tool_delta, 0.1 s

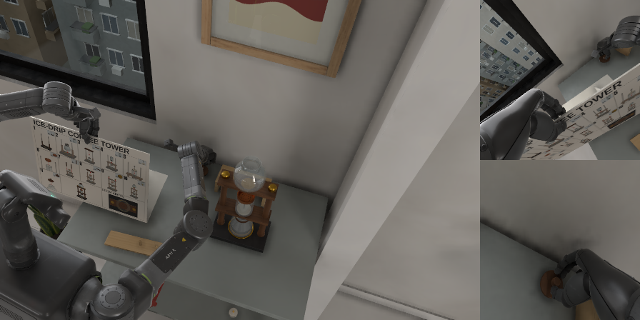R -44 1257 1014, 0 100 0, 44 0 90, 23, tips 15 29 124, 23 68 125, 6 67 125, -10 40 65, -21 39 59. L -393 989 882, -7 97 -22, -29 -23 -93, 0, tips 14 -40 124, 25 -52 125, 5 -52 125, -10 -43 56, -22 -42 51. Base. Camera 2037, 7 76 64, 100 -9 0

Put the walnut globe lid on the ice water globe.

R499500506500500500503t500497500i500500500m500500501r500500502l500500501 L500500499500500500500t502474487i496512494m500513492r500500500l500500500 B500500500
